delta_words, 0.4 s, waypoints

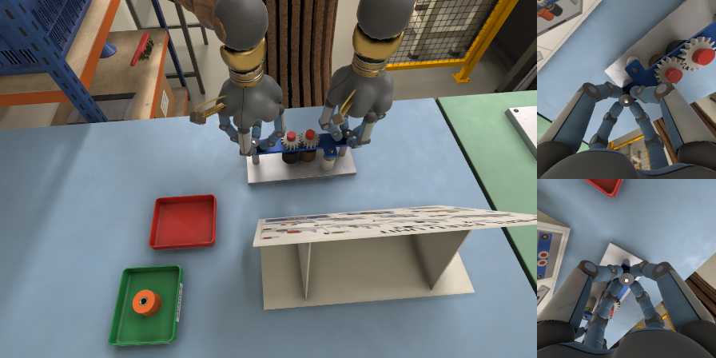R -50 529 428, 0 100 0, 18 0 98, 25, tips 0 -23 178, 23 -1 179, 0 22 178, -22 -1 178. L 168 529 449, 0 100 0, -98 0 -22, 25, tips 0 22 179, 23 0 179, 0 -22 178, -23 0 178. Base. Camera 630, -3 85 52, 100 3 0

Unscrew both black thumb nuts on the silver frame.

R right 0 ccw 10 open 8t500495500i505500500m501505500r496501500 L right 1 away 1 ccw 10 open 7t500504500i505499500m500495500r495500500 B500500500
